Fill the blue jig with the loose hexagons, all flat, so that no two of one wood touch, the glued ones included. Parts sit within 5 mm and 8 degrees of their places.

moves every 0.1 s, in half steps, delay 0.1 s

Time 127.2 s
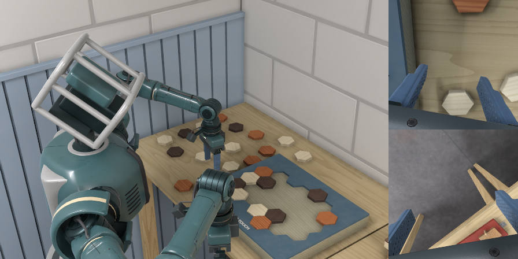C531 R504726483500600500494500600110e470688418 L499773658500600500457500591068e426706676

L438504589500486500500
L438504589501488502500
L438506589501486502500
L438506589500486500500e449516486
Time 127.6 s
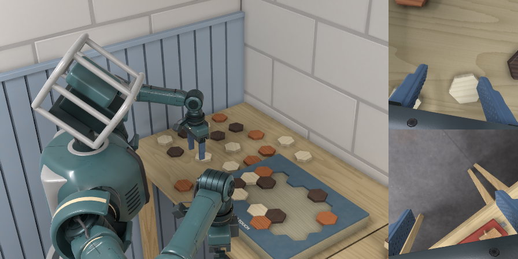C531 R504726483500600500494500600110e470688418 L485774677500600499449501586068e410709674

L438504589502486499500e456518485
L438506589503486501500e463512487
L436506590501486502500e472510489
L436504590500486500500
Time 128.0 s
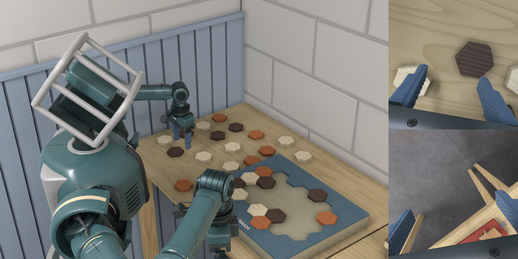C531 R504726483499600500494500600110e470688417 L472776697500600500440500580068e402712671

L438504589502488499500
L447508577503490501500
L458512562501492502500
L474520538500494500500
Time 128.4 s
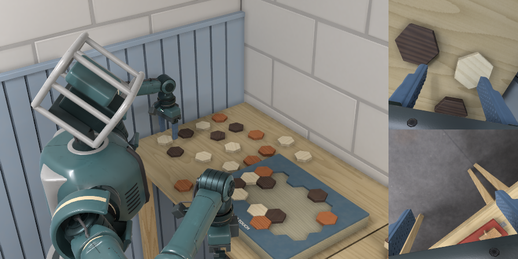C531 R504726483500600500494500600110e470688417 L459777715500600500433500574068e400712671

L488522518
L496514506
hold
L500500500
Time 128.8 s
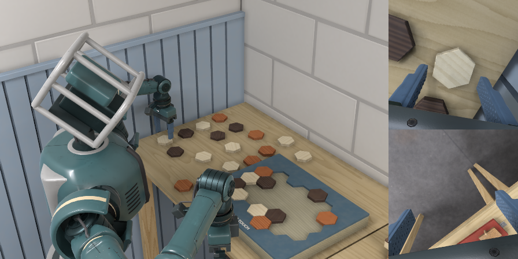C531 R504726483500600500494500600110e470688417 L456781719500600500432501573068e401712671

hold
L500502500
L500514500
L500526500500502500500
L500528500
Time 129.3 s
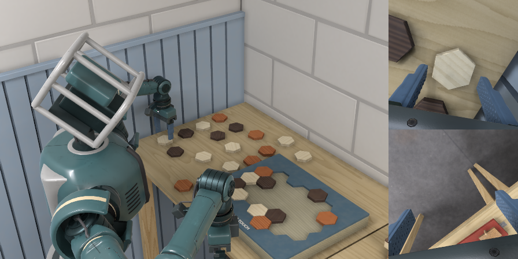C531 R504726483500600500494500600110e470688417 L456783719500600500432500573068e401712671

L500522500e502508499
hold
L500502500
hold
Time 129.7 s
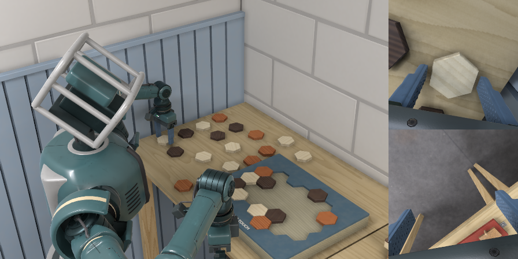C531 R504726483500600500494500600110e470688417 L456786719500600500432501573068e402713671

L500500500501500502482
hold
L500500500500500500500
hold
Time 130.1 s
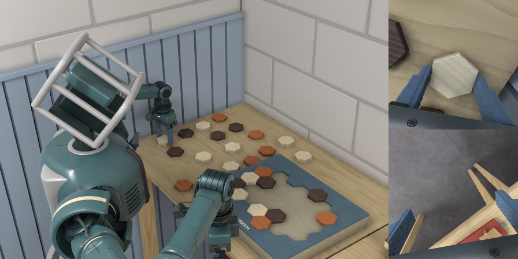C531 R504726483500600500494500600110e470688417 L456786719500600500432500573058e402713671

L500492500
L503476497
L512464480500504500490
L528462457500512500500
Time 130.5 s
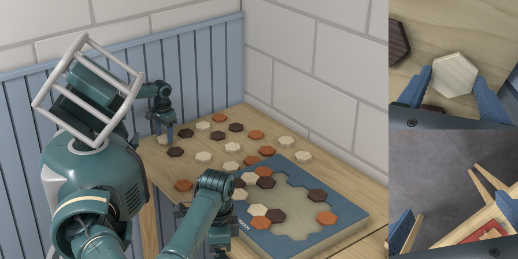C531 R504726483500600500494500600110e470688417 L457783718500600500432500574057e400712671

L543470434500520500500
L551482417498526501500
L559488410498530501500e510504503
L560490407500532500500
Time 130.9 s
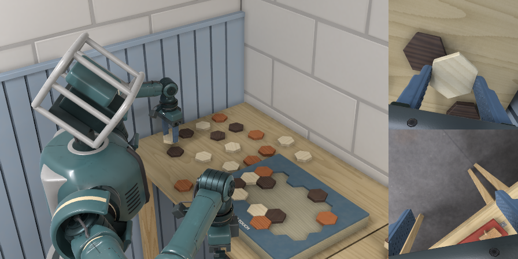C531 R504726483500600500494500600110e470688417 L467777703500600500445500584057e401712671

L560490407499532498500
L558492406497532499500
L560490407497532499500
L558490408498532501500
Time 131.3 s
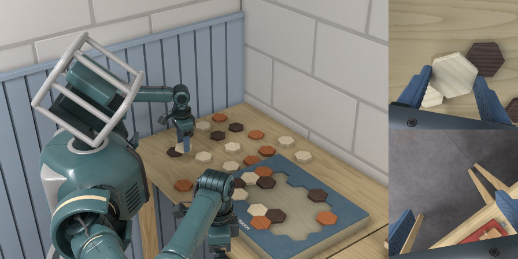C531 R504726483500600499494500600110e470687417 L480775682500600500467500595057e407709673

L560490407500532500500
L558490408500532500500
L557490409498532501500
L558490408497532499500
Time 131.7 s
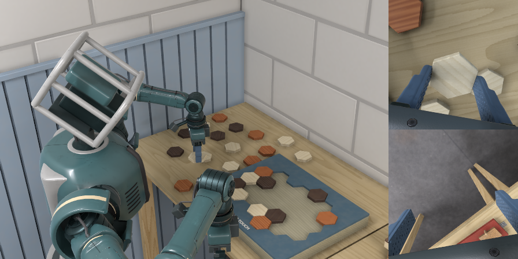C531 R504726483500600499494500600110e470687417 L492773662500600500492500600057e423705676

L560488407499532498500
L560488407500532500500
L560490407500532500500
L560490407500532500500e601474477
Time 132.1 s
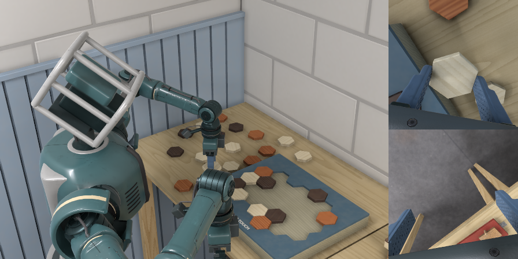C531 R504726483500600499494500600110e470687417 L506770641500600500516500599057e444701675

L559490410499530498500e598472470
L559488410499530498500
L558490408498532501500
L558490408500532500500
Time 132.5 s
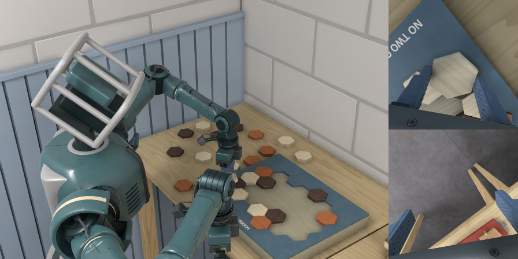C531 R504726483500600500494500600110e470688417 L518768621500600500539500592057e465696666

L560490407499532498500e588488440
L558490408499532498500e581484434
L558490408500532500500
L558490408500532500500
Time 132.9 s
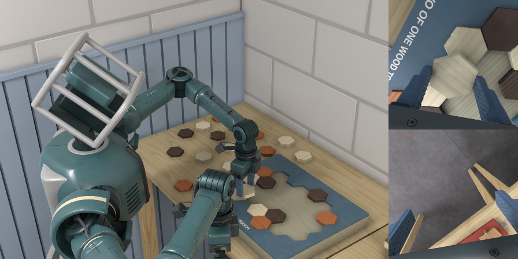C531 R504726483500600499494501600110e470688418 L531766601500600500561500580057e484694652

L560490407500532500500
L559490410499530498500
L552494415499528498500
L548498425499524498500e540506422
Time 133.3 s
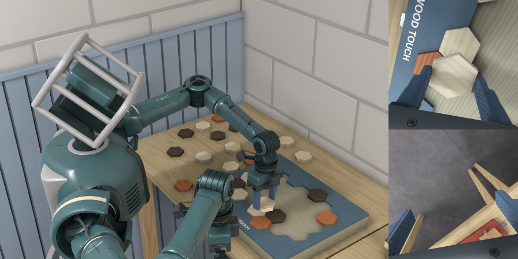C531 R504726483500600499494501600110e470688418 L544764580500600500578500563057e497695633

L535506447500516500500e526504440
L519516471
L508518488
hold
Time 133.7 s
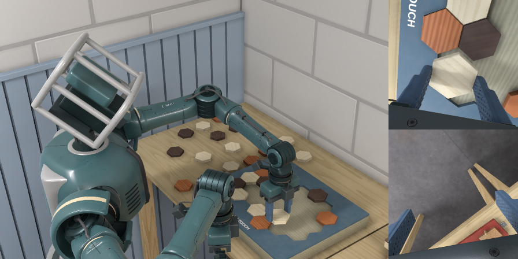C531 R504726483500600500494500600110e470688417 L551766570500600500584500555057e501697624

hold
hold
hold
L501522502
L501542502
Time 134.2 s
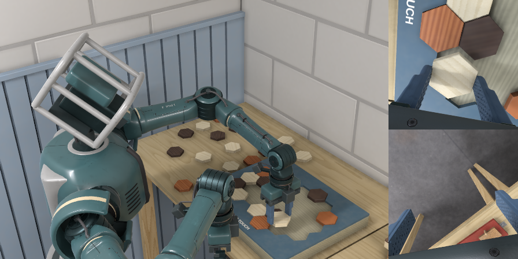C531 R504726483500600500494500600110e470688417 L551767570500600500583500555057e501698624

L501538502
L500522500
L499516498
L500512500
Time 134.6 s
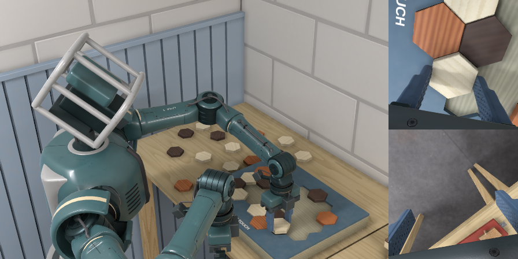C531 R504726483500600500494500600110e470688417 L551774570500600500583500555057e502702623

L500508500
L500506500
hold
hold
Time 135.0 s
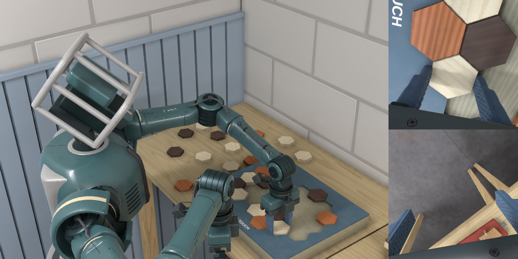C531 R504726483500600500494500600110e470688417 L551776570500600500583500555057e502703623

L500502500500500500510
L500502500500500500506
hold
hold
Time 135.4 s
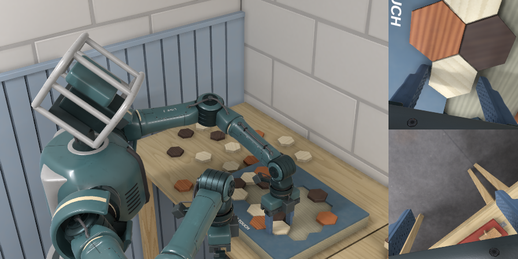C531 R504726483500600500494500600110e470688417 L551776570500600500583500555063e502703623

L500498500499500498505
L497486503
L491472510
L471472529500508500500e485476538
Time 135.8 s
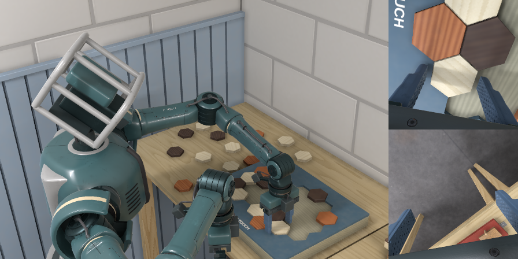C531 R504726483499600500494500600110e470688417 L550773571500600500583500555068e501701625

L449482550501516502500e471474563
L432492568501522502500
L422498576500528500500
L419500577500530500500
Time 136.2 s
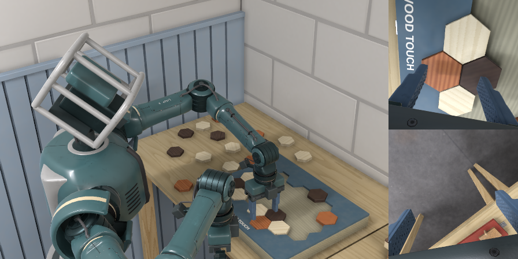C531 R504726483499600500494500600110e470688417 L536771585501600500591499541068e492697642

L421500576501530502500
L421500578501532502500e424494579
L419500579501532502500
L419498577501530502500
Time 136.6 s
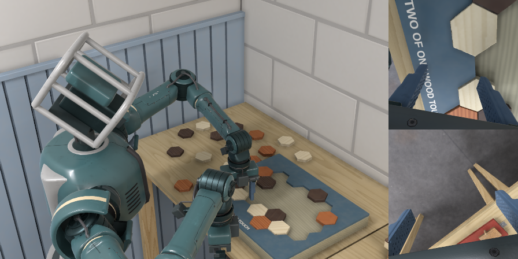C531 R504726483500600500494500600110e470688417 L519770602501600500598499518068e475696660

L419500577501530502500
L421500578501530502500
L421500578501530502500
L421500576501530502500
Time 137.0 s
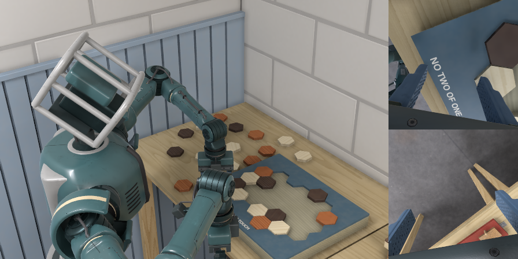C531 R504726483499600500494500600110e470688417 L501770619501600500600499496068e452700673

L419500577501530502500
L421506576501530502500
L423514573501530502500
L436528562501526502500e393528491
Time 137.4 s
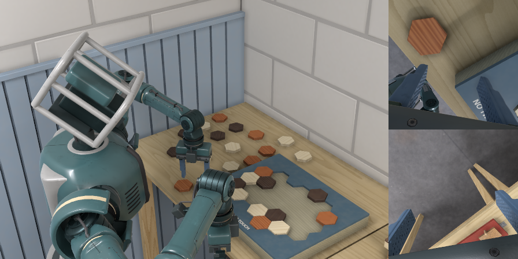C531 R504726483499600500494500600110e470688417 L484772635500600500596500473068e422706676

L454538546500520500500e422522488
L475538525500510500500
L489532511
L499518503
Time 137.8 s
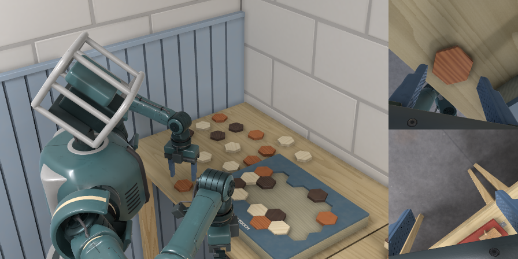C531 R504726483500600500494500600110e470688417 L477780642500600500593500464068e412708674

hold
hold
hold
L500516500500504500500
L500530500500506500500
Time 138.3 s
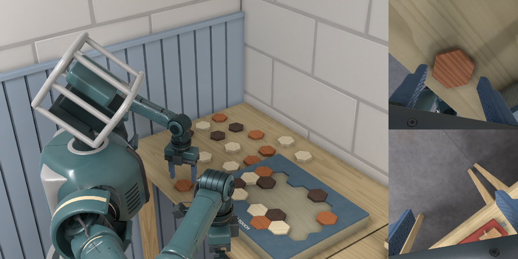C531 R504726483500600500494500600110e470688417 L477781642500600500593500464068e413708675

L498530501
L498522501
L500512500
hold
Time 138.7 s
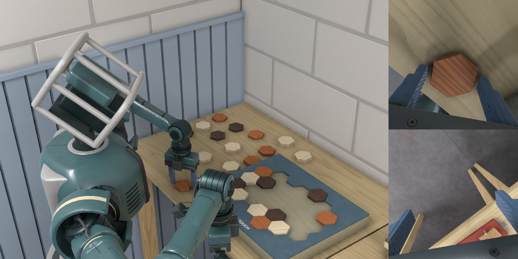C531 R504726483500600500494500600110e470688417 L477787642500600500593500462068e415707675

hold
L500500500500502500482
hold
hold
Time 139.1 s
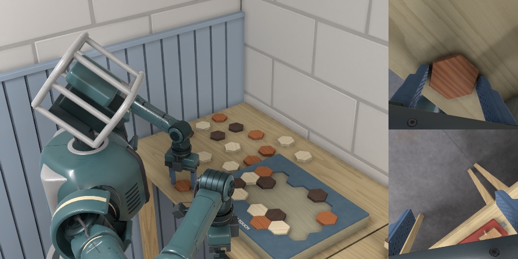C531 R504726483500600500494500600110e470688417 L477787642500600500592500461058e415707675

hold
L499496498
L499482498
L504466499500498500490
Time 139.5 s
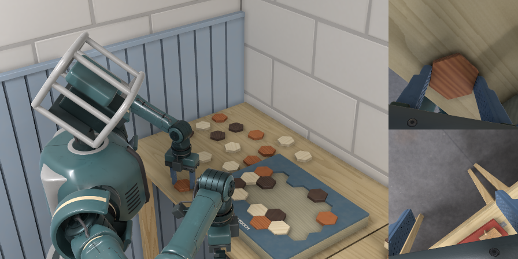C531 R504726483500600500494500600110e470688417 L477785642500600500592500461057e414707675

L516446492500500500500
L532436483
L555438470
L574450458500502500500
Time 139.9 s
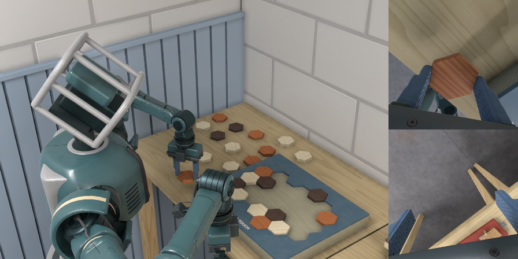C531 R504726483500600500494500600110e470688417 L484772638501600500592500461057e420706676

L585466449500504500500
L591480447
L593488446500502500500e622464478
L593492446500502500500e618462466
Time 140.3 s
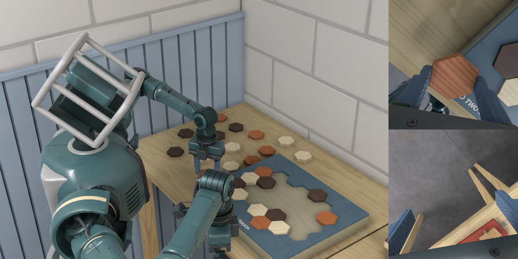C531 R504726483500600499494501600110e470688417 L503767626499600500591501459057e447699674

L593492446499502498500e605474461
L593492446499504498500e596486456
L593492446e592488449
L593492446e587490442
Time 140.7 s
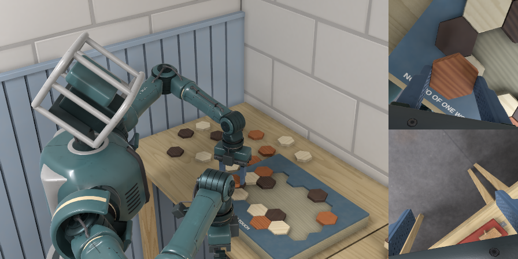C531 R504726483500600499494501600110e470688417 L524765614500600500591500457057e470695664

L593494446500502500500e582492435
L591494447499504498500e576496431
L580498453
L564504462501502497500
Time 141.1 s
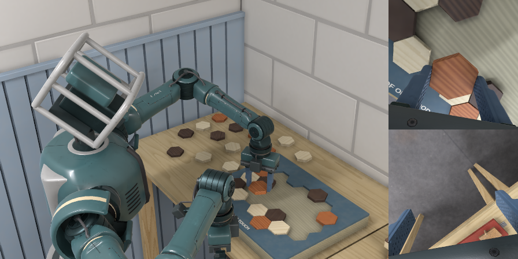C531 R504726483500600500494500600110e470688417 L543764603500600499590500456057e486694649

L541512478
L520518490
L506514498
hold
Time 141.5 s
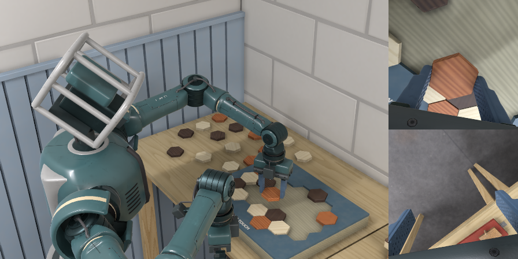C531 R504726483500600499494500600110e470688417 L549767600500600500590500455057e491696644

hold
hold
L501522502
L503540501500502500500
L501538502
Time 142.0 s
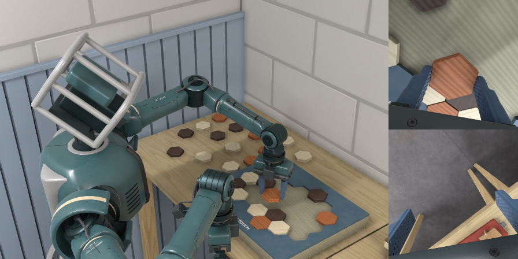C531 R504726483500600500494500600110e470688417 L549770600500600500589500455057e491699643

L501522502
L500514500
L500512500
L500512500
